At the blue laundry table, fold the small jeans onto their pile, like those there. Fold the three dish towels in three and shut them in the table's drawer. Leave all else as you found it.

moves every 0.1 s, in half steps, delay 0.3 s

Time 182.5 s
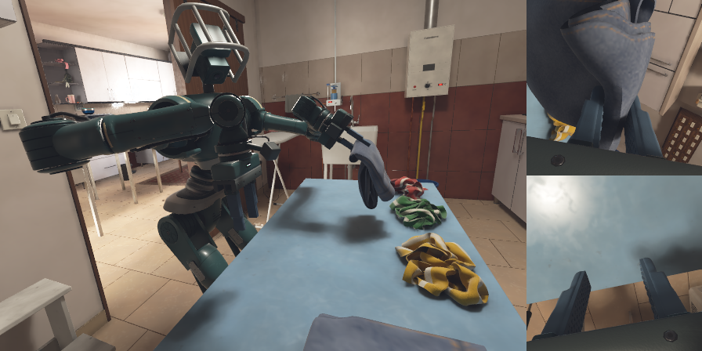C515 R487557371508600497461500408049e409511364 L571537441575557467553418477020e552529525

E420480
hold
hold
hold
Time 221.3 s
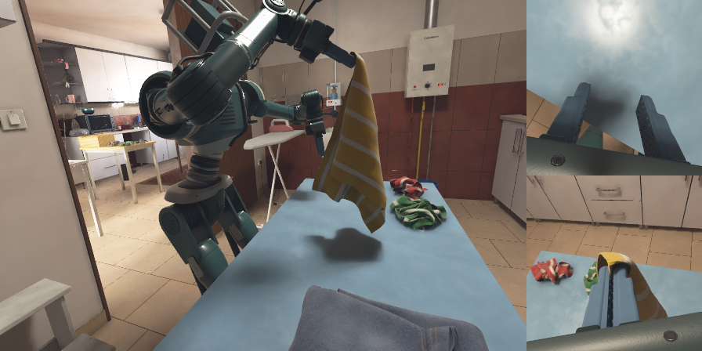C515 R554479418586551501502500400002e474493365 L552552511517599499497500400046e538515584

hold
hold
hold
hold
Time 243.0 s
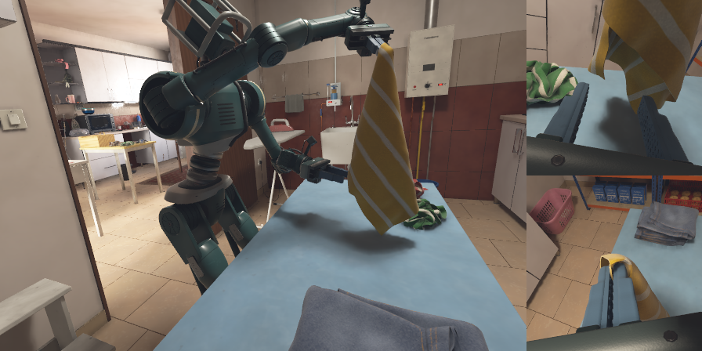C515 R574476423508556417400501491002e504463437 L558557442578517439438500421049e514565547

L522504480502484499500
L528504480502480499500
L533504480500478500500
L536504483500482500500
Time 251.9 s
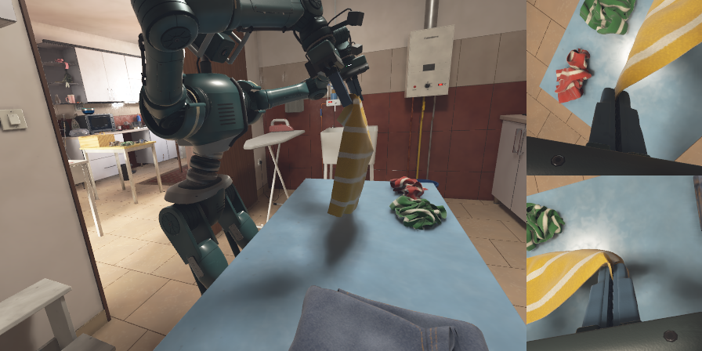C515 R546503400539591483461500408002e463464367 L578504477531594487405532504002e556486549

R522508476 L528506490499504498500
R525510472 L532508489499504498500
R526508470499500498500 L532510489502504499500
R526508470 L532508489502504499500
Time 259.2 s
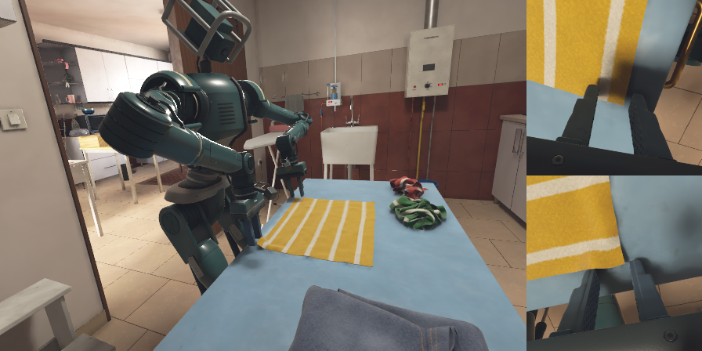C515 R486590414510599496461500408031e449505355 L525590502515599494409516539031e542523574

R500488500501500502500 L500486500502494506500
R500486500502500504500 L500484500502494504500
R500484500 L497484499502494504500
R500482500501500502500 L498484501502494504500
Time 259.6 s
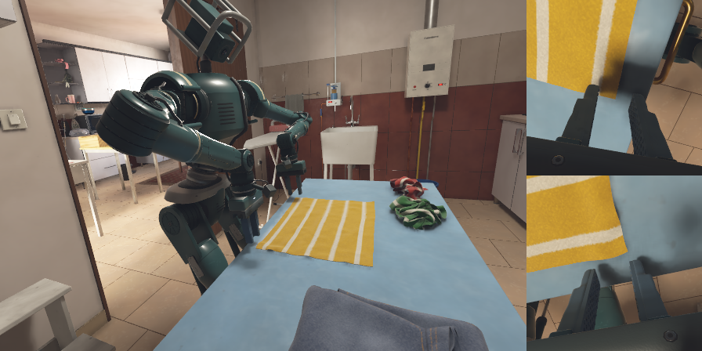C515 R486588414509600497461500408031e448503355 L524588503511599496408511537031e543522574

R500484500 L500484500502496504500
R500488500 L500488500
R500492500501500502500 L500492500501498502500
R500496500
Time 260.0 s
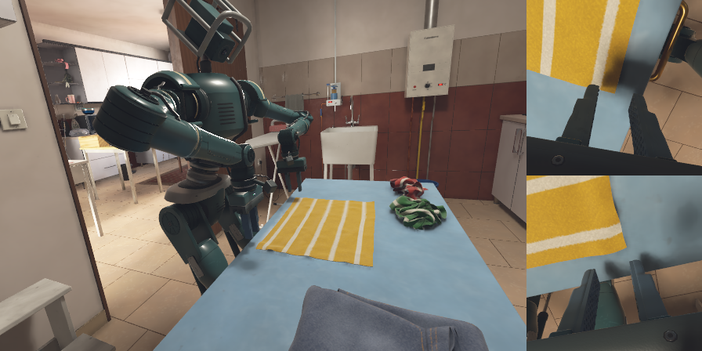C515 R486584414507600497461500408031e447501355 L523584503508600497406509533031e543521574

hold
hold
R505498507500500500509 L511498495498494501509
R512498514 L522496491498490501500
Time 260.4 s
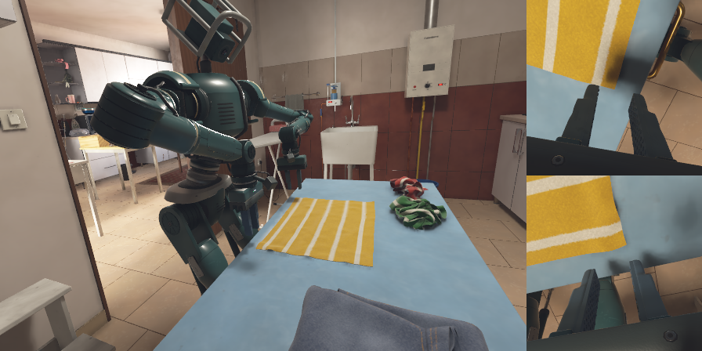C515 R486583414506600498461500408031e447501355 L523583503507600498405507532031e543520574

R521496524501500502500 L538494486498484501500
R526496532 L549492482497480499500
R531496539501500502500 L560492477497476499500
R537496543501500502500 L565492473497472499500
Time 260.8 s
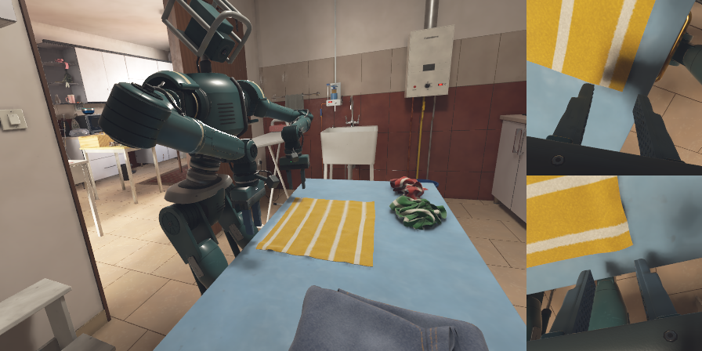C515 R488582417506600498461500408040e452501356 L528582501507600497403507524040e544520574

R539494547502500504500 L565492475497470499500
R538494549e570498534 L564492476496470500500
R536496550501500502500 L560494477496470500500e512492482
R534498551501500502500 L558496478497472499500
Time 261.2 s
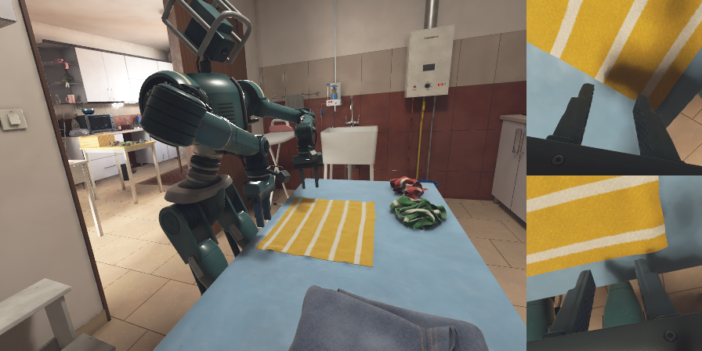C515 R496581426504600499461500408040e467503361 L542581495508600497400508504040e546519571

R533498553502500504500 L555496477497472499500
R531498554 L551496481496470500500
R530498557501500502500 L549496482495470498500
R526500558 L544498482497472499500
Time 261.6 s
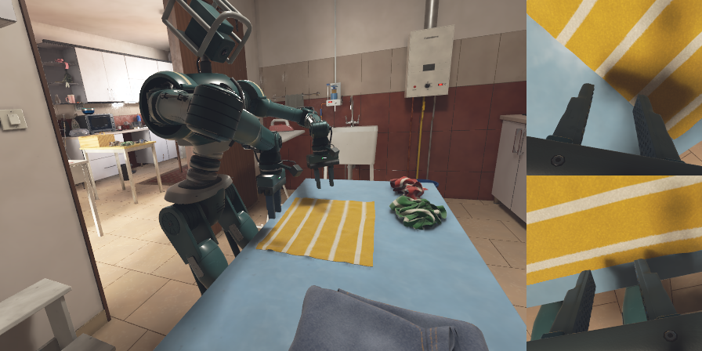C515 R504581437501600499460500408040e481503370 L554580490508600496402507482040e548518566

R527500560 L542498480496472500500
R527500565501500502500 L541500483496470500500
R530500572 L539502484495470498500
R533500579 L541502483495472498500
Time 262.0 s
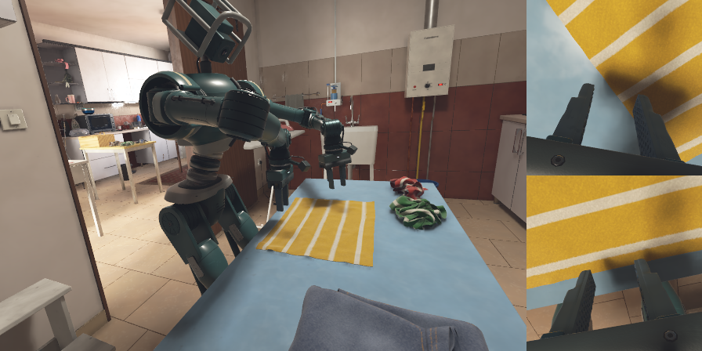C515 R510580450500600499460499408040e492505380 L564579486509599495408507461040e550519562

R533502584 L541502483494472500500
R534504586498500501500 L538502482494470500500
R535502585 L536504483493470499500
R535502585 L535506485493472499500
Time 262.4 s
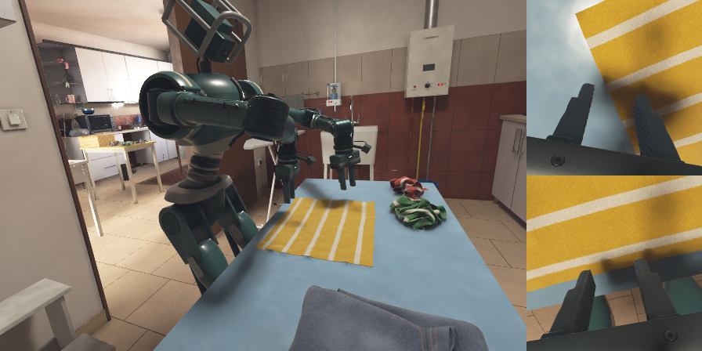C515 R517581467499600499460499408040e502508396 L573579482510599494419505441040e551520558

R533504579499500498500 L533506486496472500500
R531506574 L529506486496472500500
R527506565 L524508490495472498500
R522508554500500500500 L520510492493472499500e501504491
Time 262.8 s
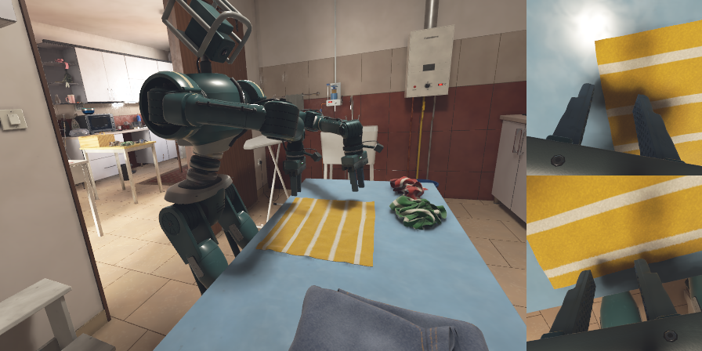C515 R525581485499600498460497408040e509511415 L581581479512599492435501424040e551522554

R516508539 L517512493494470500500e501502493
R511512526 L511514495496472500500
R505524513500498500500 L505526496496482500500
R502534506 L501536497497492499500
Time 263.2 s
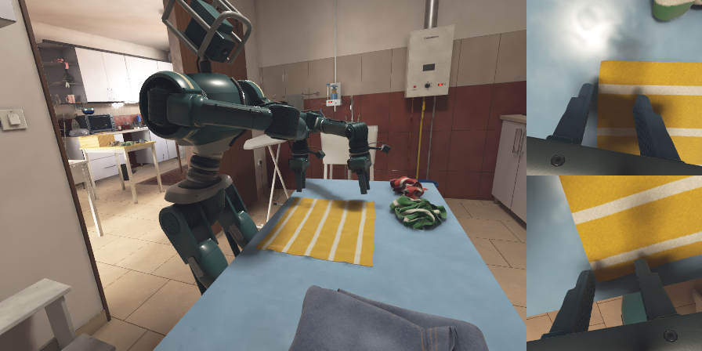C515 R530583497499600497460497408040e510513428 L585583477514599490453498412040e551523551

R500536500 L500536500
R499532498 L500532500
R500518500 L498518501500500500500
R500506500
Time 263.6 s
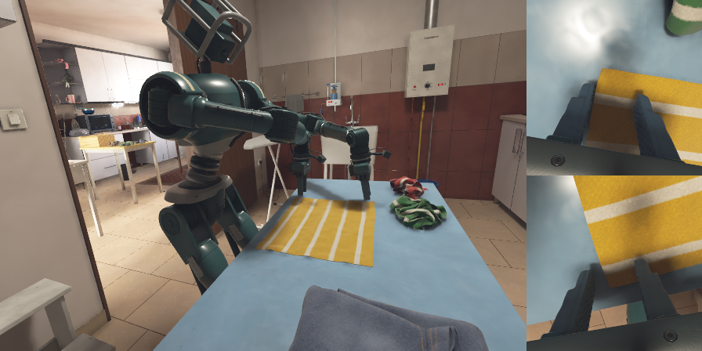C515 R531589499498600497461497408040e510516431 L586589476515598490461496408040e550526550

L501500502
hold
hold
R500502500 L500502500
R500504500 L500504500
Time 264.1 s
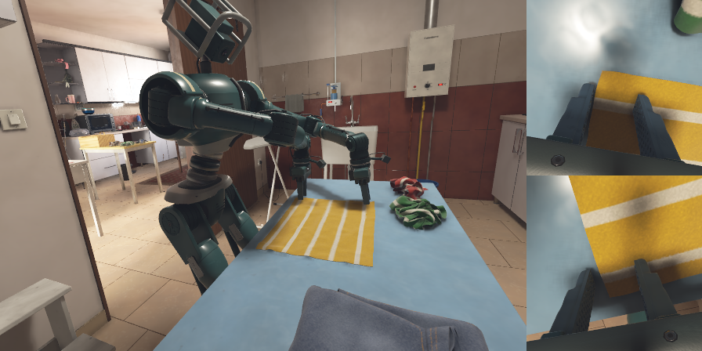C515 R531592499499600497461497408040e509517431 L586592476515598490461496408040e550527550

R500504500 L501506497
R500504500 L502506499
R500506500 L500506500
R500506500 L500506500
R500504500 L501506497
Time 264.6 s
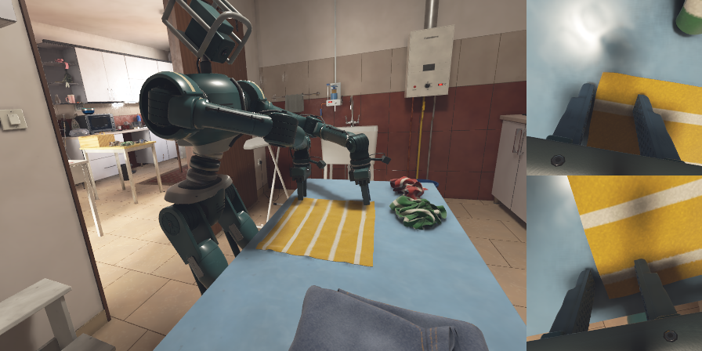C515 R531593499499600497461497408040e509518432 L586593476515598490461496408040e550528549

R500504500 L501508497
R500506500
R500506500 L500506500
hold
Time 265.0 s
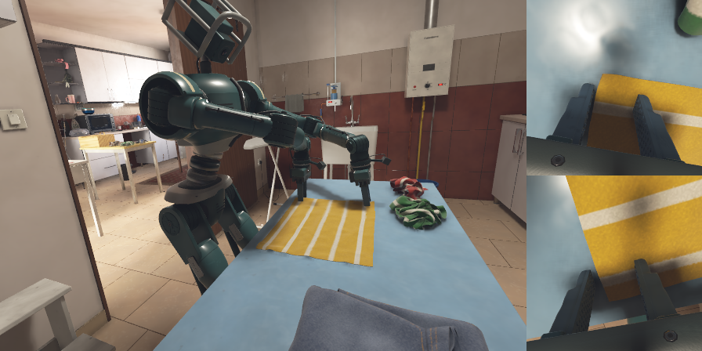C515 R531594498499600497461497408040e509518432 L586593476515598490461497408040e550528549

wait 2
R500506496498500501460 L500506494500500500460
R497506488 L497506488
R495506483 L494504485
R494504481 L495504487
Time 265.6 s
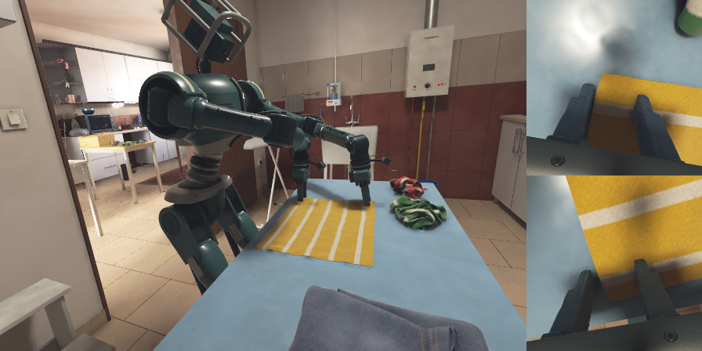C515 R531594499499600497461497408040e509518432 L586593476515598490461497408037e550528549

R495504487 L496506491
R497506493 L498506494
R500506496
R500504496
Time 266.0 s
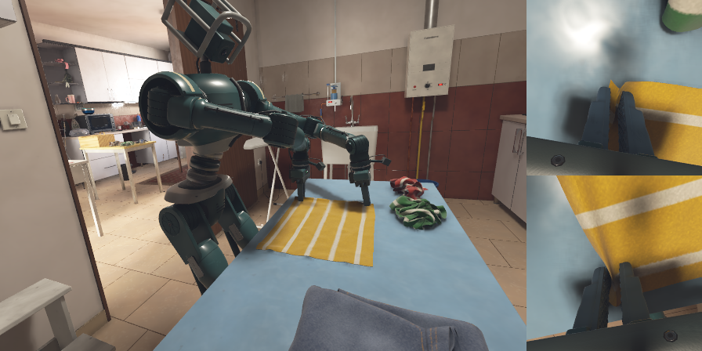C515 R529594495499600496461496408004e509518429 L585593473515598490461496408003e550528547

hold
hold
R501506497
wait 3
R500498494 L498500496
R498490490502500499500 L495490493500500500500
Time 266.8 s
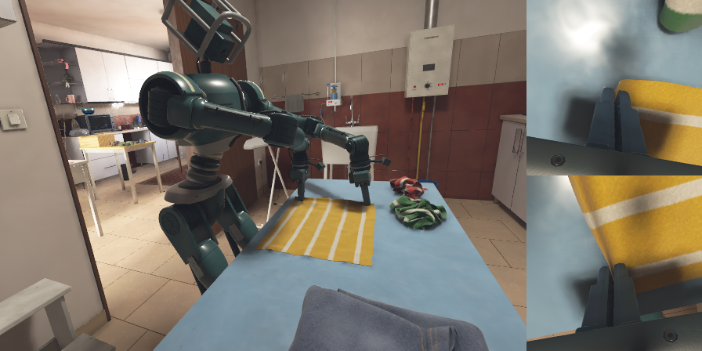C515 R529594495499600497461496408002e509518428 L585593473515598490461497408003e550528546

R497476488 L495478487501500497500
R495466487502502499500 L494466485500502496500
R493462483504502498500 L490462482502502495500
R493460477504500498500 L492460480502500495500
R490460472504500498500 L489462474502500495500
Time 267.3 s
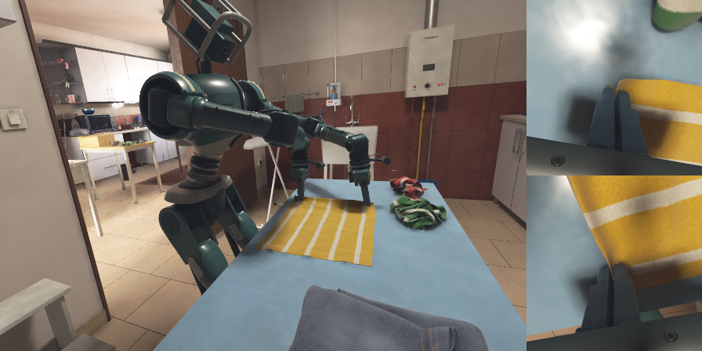C515 R529590493499600498461498408002e509515424 L584590471516598490461497408003e551527546

R488464472506500498500 L488464470505500496500
R487468469506500500500 L486466467505500496500
R485468465506500500500 L485466465506500498500
R484468461507500497500 L485468463507500497500
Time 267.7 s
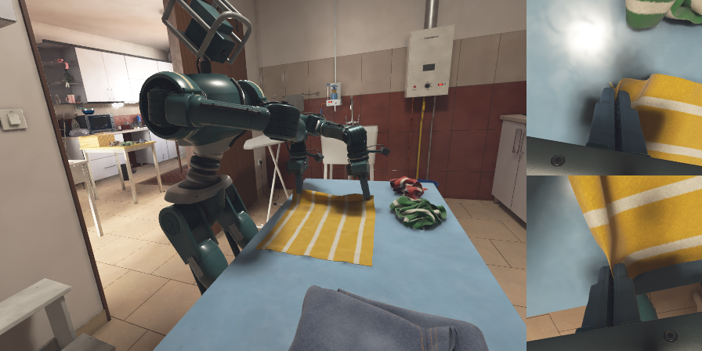C515 R527581488501600501460501408002e509510415 L582582466520598491460500408003e552524541

R483470459507500497500 L483472459507500497500
R483476459507500497500 L483476459507500497500e503482451
R483484459507500497500 L483482459507500497500e501482450
R485492459507500497500 L483488459505500496500
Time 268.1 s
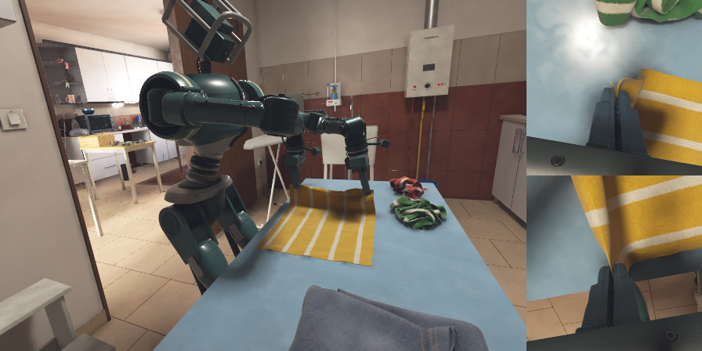C515 R523574480503600506460507408002e506506403 L578574458522597496461505408003e553522532

R483498459509500496500 L483498459507500495500
R483506459509500496500 L485506459509500496500
R482514458510500498500 L484512457509500496500
R484520457512500497500 L482518458509500496500
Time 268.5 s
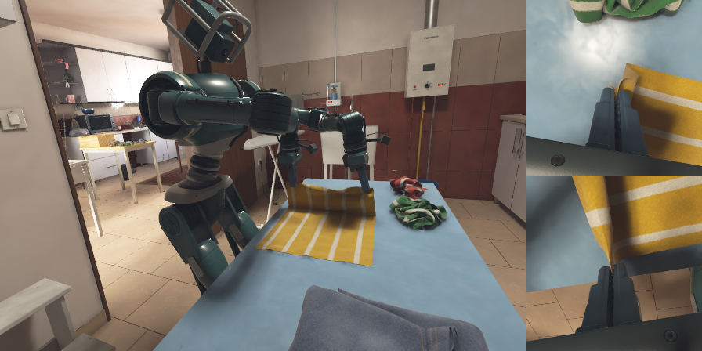C515 R520571471506599512461513409002e500505391 L574571449525597501461511409003e553519521

R483522459511500495500 L483522459509500496500
R484524461511500495500 L484522461508500494500
R485526463509500496500 L485524463507500495500
R485528465507500497500 L486526467506500498500
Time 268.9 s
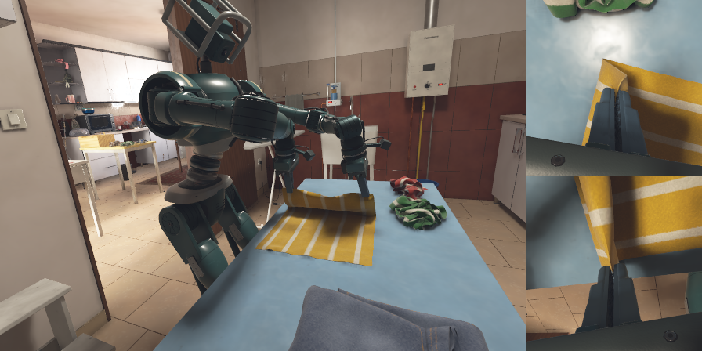C515 R516574462508598520461522410002e490508379 L571574440527596508461518410003e548520508

R486530467506500498500 L489528468506502498500
R487534469506500498500 L489532468505502496500
R488536470506500498500 L488536470505500496500
R489536474506500498500 L490534476
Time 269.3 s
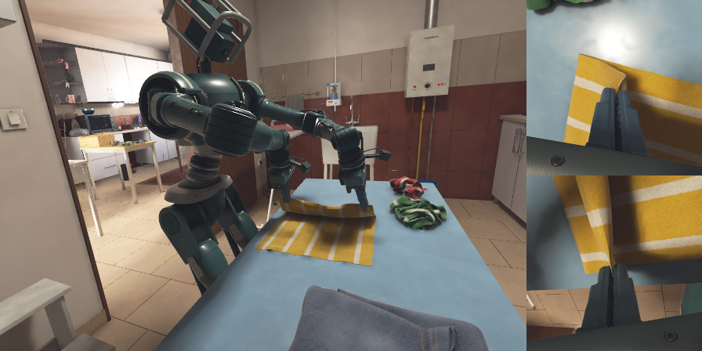C515 R512580454511596526462529412002e480512370 L567580432529595513462524411003e542521497

R492532480506500498500 L492530480502500499500
R495526487 L496524484502500499500
R496518491502500499500 L496518491
R498510494 L498508496502500499500
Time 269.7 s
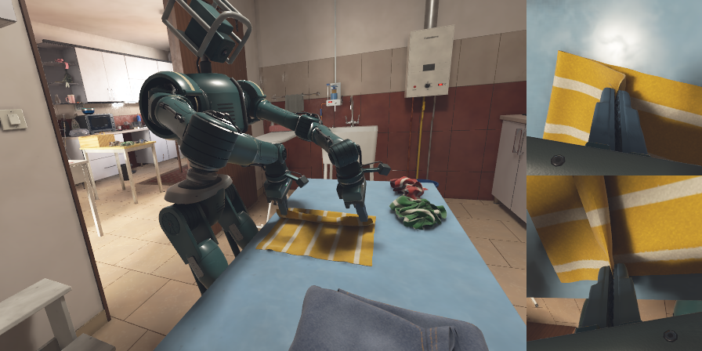C515 R510588448513594530463533413002e472515366 L565588426531594516462528412003e535523489

hold
hold
hold
R502496499498500501534 L502500499497500499534
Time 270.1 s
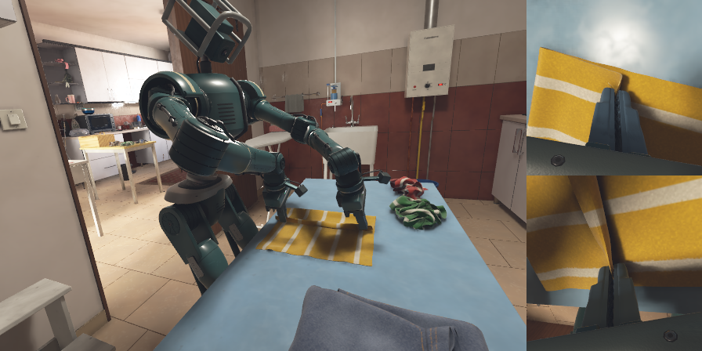C515 R509591446513594532463534414002e470516365 L564591424531593517462529412003e533524486

R502494499494500502500 L501498497493500499500
R500494500491500504500 L498496496490502498500
R499494498486500504500 L498496494487502499500
R497498493483500505500 L496500491486502504500e517500519
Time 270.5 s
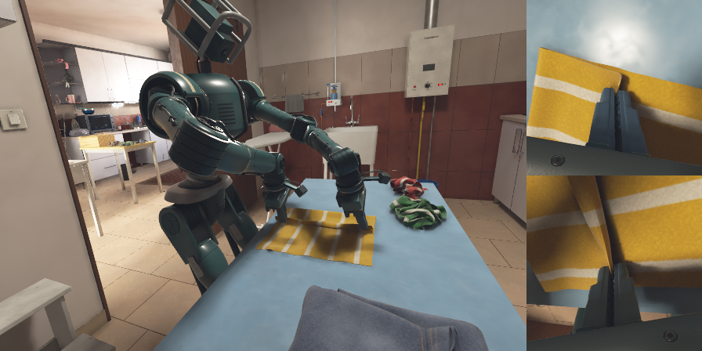C515 R509591446513594531463533413011e471516366 L564591424532593516462528412008e534524488

R495502487482500508500 L494502485485500506500e511500515
R492502482482500508500 L492502480485500506500e504504509
R491502478482500508500 L492504480485500506500e503504507
R489502474482500508500 L490504476483500507500
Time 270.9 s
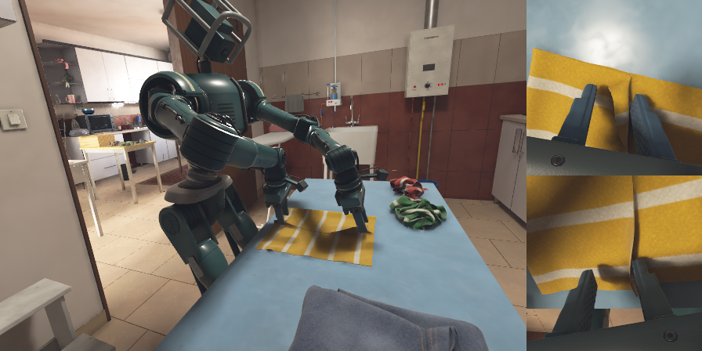C515 R508590445509598520462522410036e476514368 L563590423531595507461519410037e537525492

R488502472482500508500 L487502475483500507500
R487500469482500508500 L485500469483500507500
R486498467482500508500 L486498467483500507500
R488496472485500506500 L488496470487500505500
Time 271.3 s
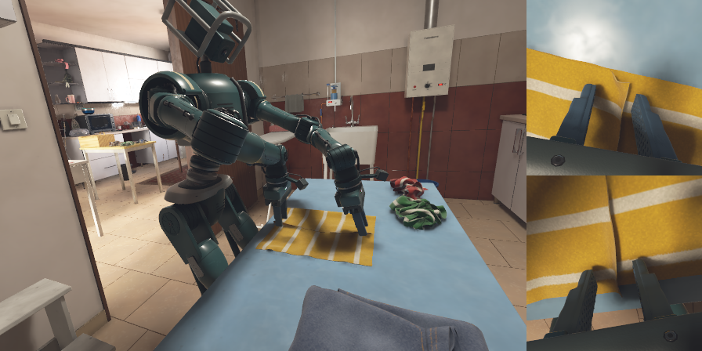C515 R506590440503600506461507408036e479512370 L562591418526596495461506408037e537526493

R491492478489500505500 L491492478489500505500
R493484483493500503500 L493486483493500503500
R495478487494500502500 L495478489496500502500
R496474491 L496472491496502502500
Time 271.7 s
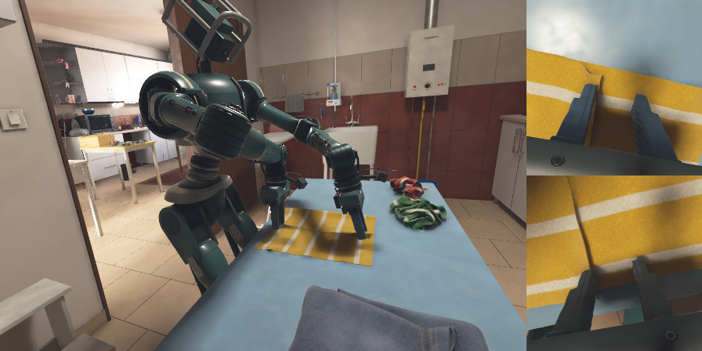C515 R504590434498600495461494408036e480510370 L559590411522596485461494408037e537527493

R498474494499500503500 L498472494
R499476498 L498478496498500501500
R499484498498500501500 L499484498
R499492498 L500492500
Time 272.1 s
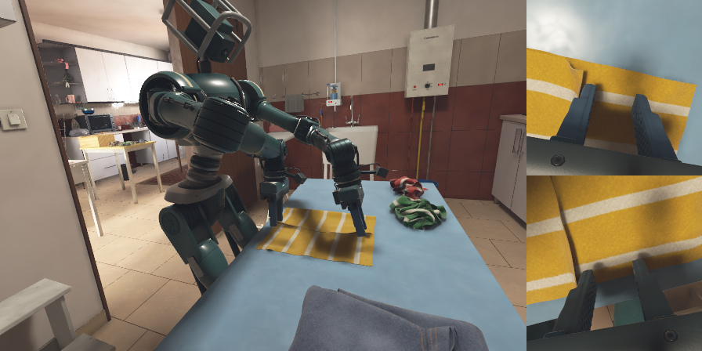C515 R502585431497600491461491409036e480507369 L558585409520596481461490409037e537525493

hold
hold
hold
B500498500
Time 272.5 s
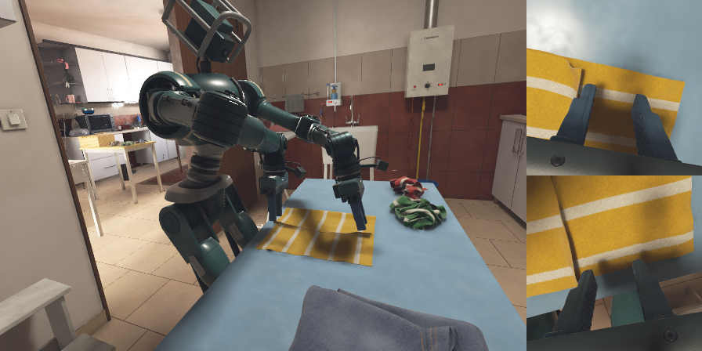C515 R502582431496599490461490409036e480505369 L558582409520596480461490409037e538525493

B500492500
R500500500 B500484501
B500477501
B500472501
B500469501
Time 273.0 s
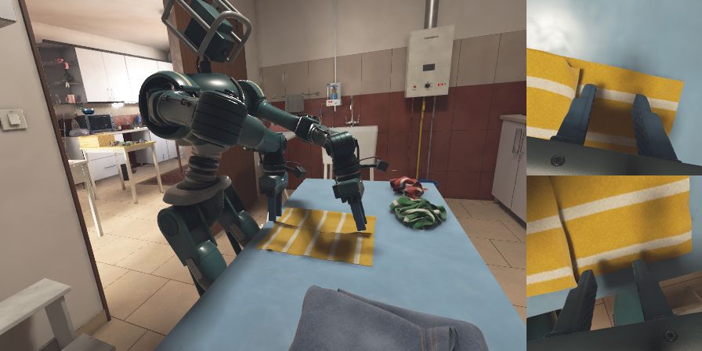C515 R501582429496599490461489409036e478505366 L557582407520596480461489409037e537525490

B500469501
B500472501
B500478501
B500485501
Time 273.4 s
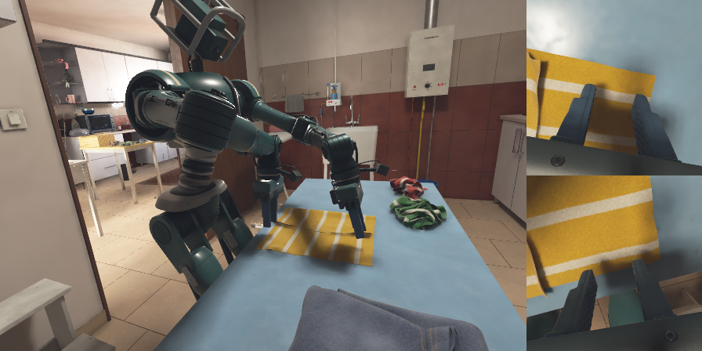C515 R497582418496599490461490408036e474505354 L552582396520596480461490408037e531525478

B500493501
hold
hold
R501502502504500498503 L501502502504500498503 B500500500
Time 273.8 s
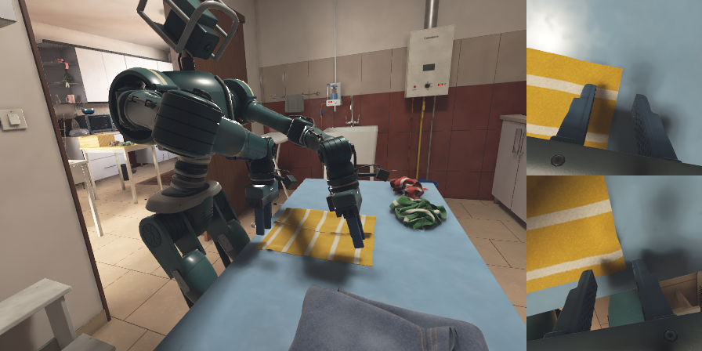C515 R493582410496599491461490408036e471505347 L549582388520596481461490408037e528525472

R502508499507500497500 L498506501508500499500
R502516499513500495500 L496514502514500498500
R503524501517500493500 L500520504518500497500
R501530502513502495500 L500526504514502498500
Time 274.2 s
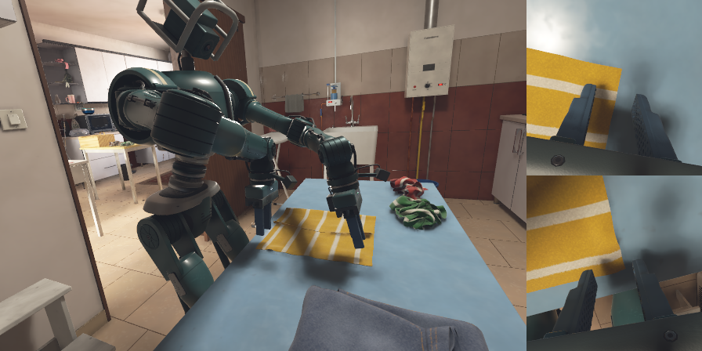C515 R494582410497600492461492408039e470506347 L549582388521596483461492408040e528524471

R501534502507502497500 L501532502508502499500
R501532502504500498500 L501530502504500498500
R500524500 L500524500
R498514501
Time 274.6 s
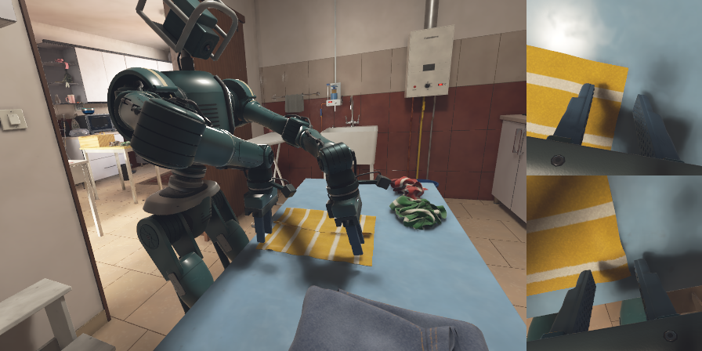C515 R494588410501600502461502408039e465510344 L548588389521597493461502408040e523524465

R500504500 L500504500
hold
hold
hold
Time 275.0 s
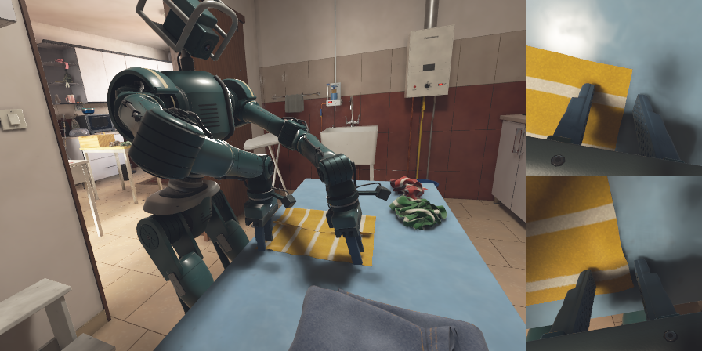C515 R494592410501600503461503408039e465512344 L548592389522597494461503408040e521525464

hold
R500502500
L502504499
R500504500 L502506499
R500506500 L500506500
L501506502
R498504501 L502506499
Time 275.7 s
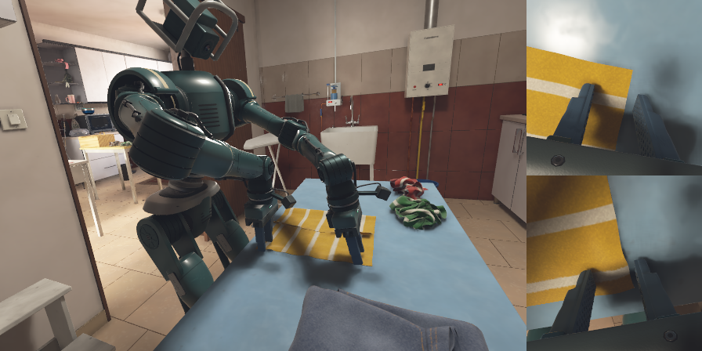C515 R494592410501600503461503408039e465512344 L549592389522597494461503408040e521525464

R500506500 L502506499
R500506500 L500504500
R500504500 L502504499
L502506499
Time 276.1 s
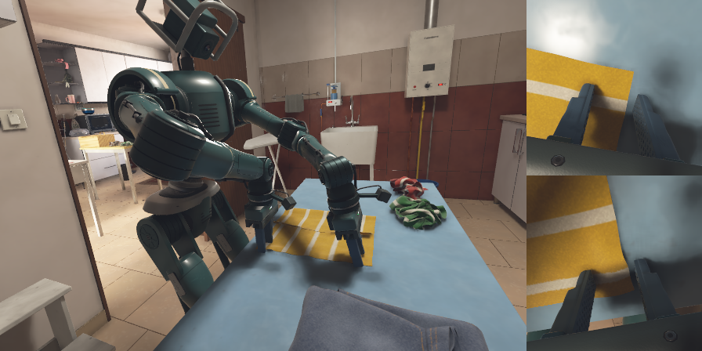C515 R494594410501600503461503408039e465513345 L549594389522597494461503408040e520526463

hold
L502506499
hold
hold
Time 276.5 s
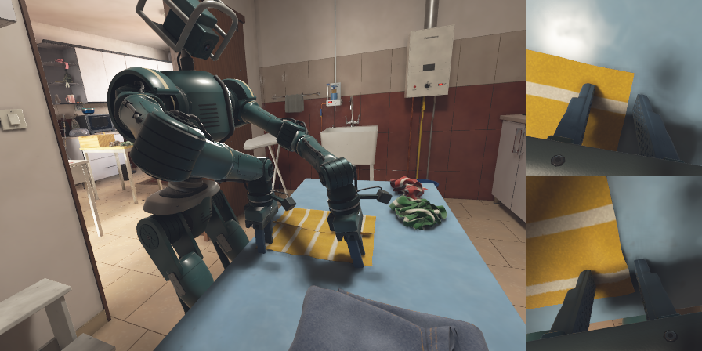C515 R494594410501600502461503408040e465513345 L549594389522597494461503408039e520526463

R501504502503500501460 L502506499500500500461
R503504507 L503506507
R506504515 L505506513
R508504519 L510506520
R506504515500500500500 L507506517
R504504509 L505506511
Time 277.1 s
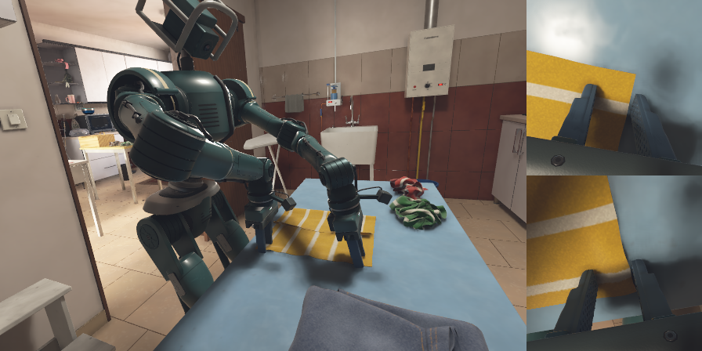C515 R494594411501600503461503408026e466513345 L549594389522597493460503408026e521526465

L502508506
R501504502
L502506506
hold
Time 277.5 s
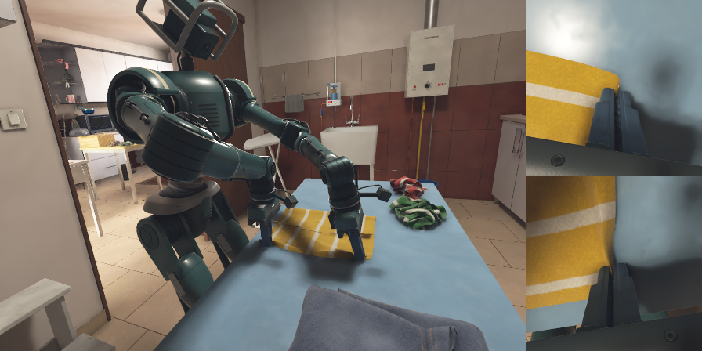C515 R495594414501600503461503408003e468514347 L550594392522597493460503408003e523527467

L502508504
hold
hold
hold
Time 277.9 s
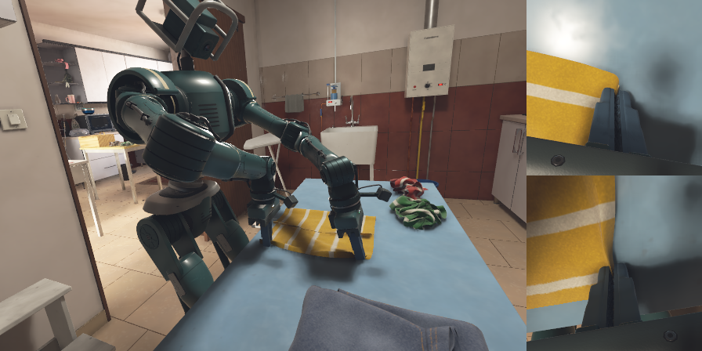C515 R495594414501600503461503408003e468514347 L550594392522597493460503408003e523527467

R501496502 L502500506
R502488506498500501500 L503490507
R506474510 L505476511501498502500
R506464515498500501500 L503464514499498503500
R508458519496500502500 L506458519
R509458522496500502500 L508458525497500503500
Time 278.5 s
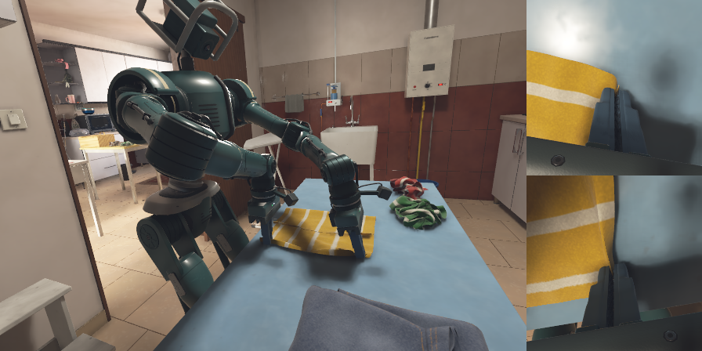C515 R496591415501600502461503408003e469513348 L551592393522597494461503408003e525527469

R511460526494500502500 L509462527495500504500
R512462530494500502500 L511466528494500502500
R514464535494500502500 L514466533493500503500
R516466539494500502500 L515466537491500506500
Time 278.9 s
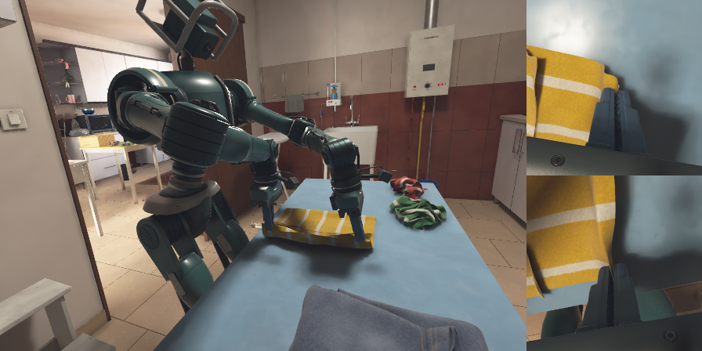C515 R498582420500600499461500408003e475509351 L553582398520598491461500408003e531525476

R517468543494500502500 L517470541491500506500
R518472544494500502500 L517476541493500503500e523494556
R518480544494500502500 L517484543493500503500
R518488544494500502500 L517488543491500506500
